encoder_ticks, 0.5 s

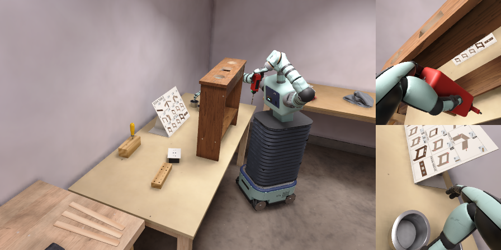R joints 15 81 -2 96 90 -62 28, 519 -494 844, 0 0 -100, 100 3 0, 81, tips 13 -31 89, 18 110 90, 4 110 91. L joints 123 83 -50 114 143 -110 83, 408 167 1231, 5 -8 -100, -92 38 -7, 32, tips 30 -16 104, 15 -63 105, 3 -58 104. Torso joints 171. Base. Camera 1364 1618 1787, -28 -83 -47, -95 30 4
2214,2968,2021,3140,3077,1341,2365,81,13,-31,89,18,110,90,4,110,91,3446,2996,1478,3351,3675,795,2996,32,30,-16,104,15,-63,105,3,-58,104,171,0,0,2048

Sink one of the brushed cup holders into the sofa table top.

2215,2954,2012,3136,3063,1348,2360,81,13,-27,93,18,105,94,4,105,95,3444,2996,1478,3349,3675,795,2995,17,26,-41,97,16,-49,102,3,-51,101,171,0,0,2048
